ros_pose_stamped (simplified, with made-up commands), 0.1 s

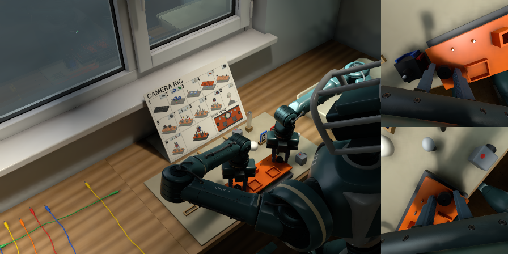R 373 -106 73, 0 0 -100, -71 -70 0, 35. L 372 109 72, 0 0 -100, -58 -81 0, 36. Base. Camera -318 773 1188, 62 -43 -65, -61 -79 -5
right_pose: {position: {x: 0.3729, y: -0.1061, z: 0.0725}, orientation: {x: -0.922, y: 0.387, z: 0.002, w: 0.001}}
right_gripper: {position: 0.0355}
left_pose: {position: {x: 0.3720, y: 0.1092, z: 0.0718}, orientation: {x: -0.952, y: 0.305, z: 0.000, w: 0.001}}
left_gripper: {position: 0.0363}
base: {forward: 0.0000, left: 0.0000, turn_left: 0.000}

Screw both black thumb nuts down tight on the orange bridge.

right_pose: {position: {x: 0.3728, y: -0.1061, z: 0.0725}, orientation: {x: -0.989, y: 0.148, z: -0.002, w: 0.001}}
left_pose: {position: {x: 0.3723, y: 0.1093, z: 0.0719}, orientation: {x: -0.998, y: 0.057, z: 0.000, w: 0.001}}
base: {forward: -0.0002, left: 0.0002, turn_left: 0.000}
